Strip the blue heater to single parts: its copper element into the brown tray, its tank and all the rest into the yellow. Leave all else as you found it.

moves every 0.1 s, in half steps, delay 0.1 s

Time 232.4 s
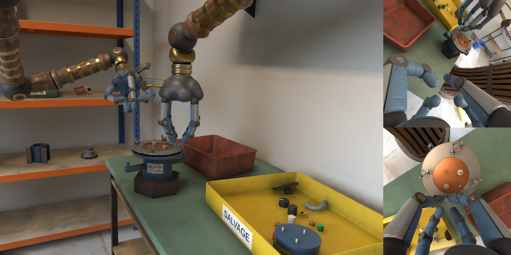C513 R495556468500600500583500556028t500477679i524500678m500524678r476499679e549440391 L448545534536565432530424443014t500500678i534500632m500466632r466500632e333532538

R499498498500592500500e504512495
R499508498500564500500
R501520496501530498500
R499522498
R499520498502502501500
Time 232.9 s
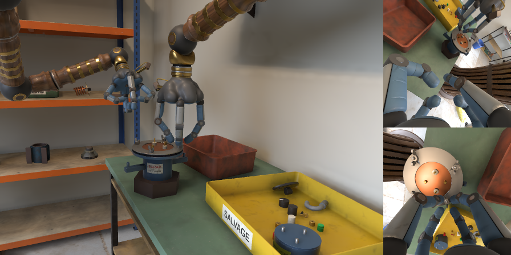C513 R495559468500600500600500501028t500477679i524500678m500524678r476499679e549444391 L448545534536565433530424443014t500500678i534500632m500466632r466500632e333532538

R499512498
R501504496
hold
hold
R499498498r500501500
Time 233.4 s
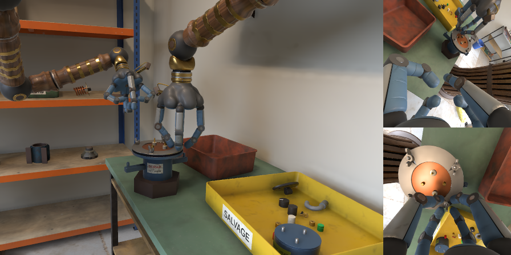C513 R495561468500600500600500501028t500477679i524500678m500524678r476499679e549446391 L448545534536565433530424443014t500500678i534500632m500466632r466500632e333532538

Re504518495
Re506544485
Re507562481
Re504566480
Re505572476
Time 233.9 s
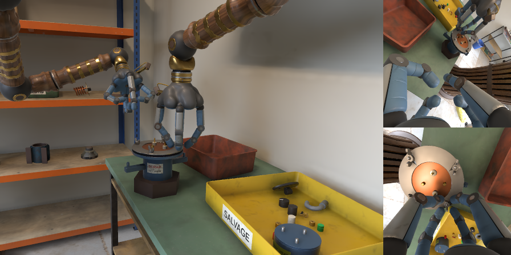C513 R495561468500600500600500501028t500477679i524500678m500524678r477500679e551453388 L448545534536565433530424443014t500500678i534500632m500466632r466500632e333532538

Re504600470 Le503498503
Re498584477
Re494568486
Re492572485
Re491566487
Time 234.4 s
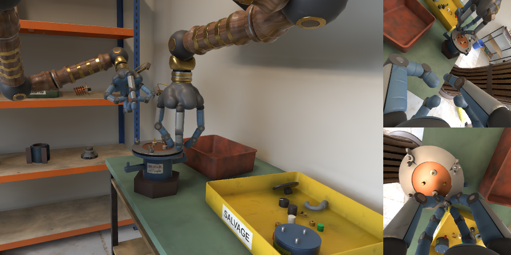C513 R495561468499600500600501501028t500477679i524500678m500524678r477500679e550475381 L448545534536565433530424443014t500500678i534500632m500466632r466500632e333531538

Re489564488
Re486564490
Re481566493
Re479568494
Re478562496
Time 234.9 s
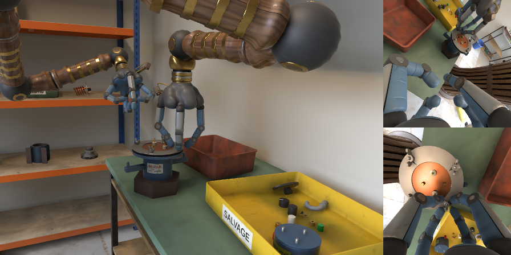C513 R495561468499600500600501501028t500477679i524500678m500524678r477500679e546493377 L448545534536565433530424443014t500500678i534500632m500466632r466500632e333532538

Re482548497
hold
hold
hold
R499498498498498499500t500503500i499500501m500499501r503500500
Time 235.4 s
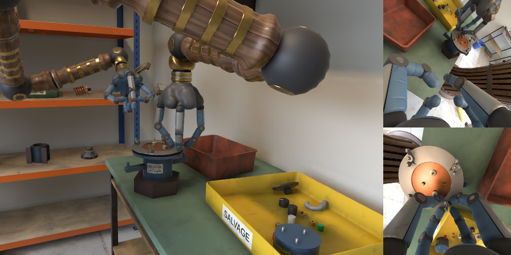C513 R495561468500600500600500501028t500477679i524500678m500524678r477500679e544499376 L448545534536565433530424443014t500500678i534500632m500466632r466500632e333532538

R499498498498496499500t500505500i496500501m500496501r505500500
R499498498501496498500t500505500i495500500m500495500r506500500
R499498498502494499500t500505500i494500500m500494500r506500500
R501498498500482500500t500502499i496500498m500496498r503500498
R501498498500466500500t500505497i492500496m500492496r508500496
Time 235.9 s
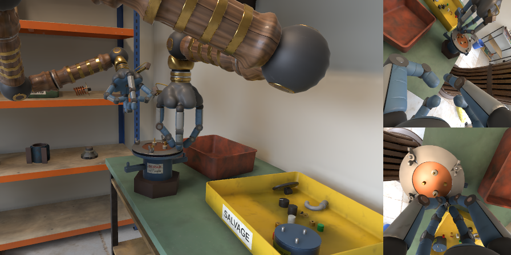C513 R495561468500600500600500509016t500483679i518500679m500518679r483500679e545498377 L448545534536565432530424443014t500500678i534500632m500466632r466500632e333532538

R501498498500436500500t500501499i498500499m500498499r503500499
R501498498500412500500t500504499i494500498m500494498r508500497
R499498498499404502500t500507497i490499495m500491496r512501494e514456508
R499500498499402502500t500509495i487499492m500488493r515501491
R499498498500402500500i488499493m500489494r513501492e512456508
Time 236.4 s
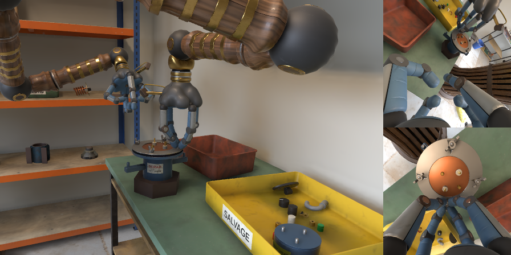C513 R495561468500600500564500576008t500486677i514501677m500513677r486499678e548488379 L448545534536565432530424443014t500500678i534500632m500466632r466500632e333532538

R499498498500404500500t500506497i491499495m500492496r511502494
R499500498499404502500t500506497i490498495m500491495r512502494
R499500498499404502500r513502493e508462507
R499500496500404500500r512502493
R499500498500404500500i491497495m499492496r511502494
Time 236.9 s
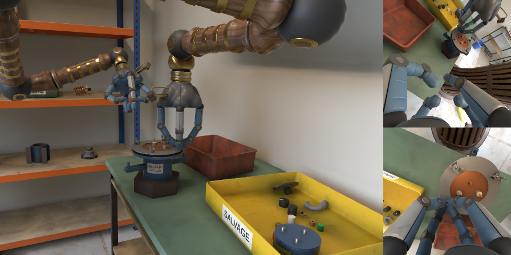C513 R495561468501600500479501598007t500487677i513501677m500513676r486499678e550477381 L448545534536565432530424443014t500500678i534500632m500466632r466500632e333532538

R499500498499404502500t500505497i492497495m499493496r510502494e504470509
R499500498499404502500i493497496m499494497r509503495
R499500498500404500500t500504497m499495497e504470507
R499500496502404501500r508503495
R499500496500404500500t500505497m499494497r509503495e501470511
